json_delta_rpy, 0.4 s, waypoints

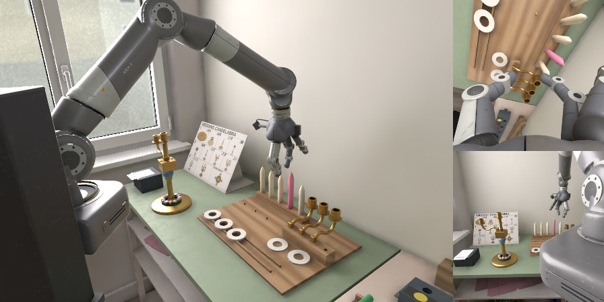R 486 -481 1008, 7 -4 -100, 90 -44 8, 45, tips 0 -35 176, 30 124 157, 0 33 178, -30 125 157. Base. Camera -496 -482 1405, 93 18 -33, 18 -98 -5

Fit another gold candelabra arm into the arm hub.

{"arm": {"position": {"x": -53.4, "y": -128.3, "z": -47.5}, "rotation": {"roll": -1.0, "pitch": -0.9, "yaw": -15.3}, "thumb": {"thumb_x": 0.0, "thumb_y": -0.2, "thumb_z": 0.2}, "index": {"index_x": 0.0, "index_y": 0.3, "index_z": -0.2}, "middle": {"middle_x": 0.0, "middle_y": -0.1, "middle_z": 0.0}, "ring": {"ring_x": 0.0, "ring_y": -0.3, "ring_z": 0.7}}}
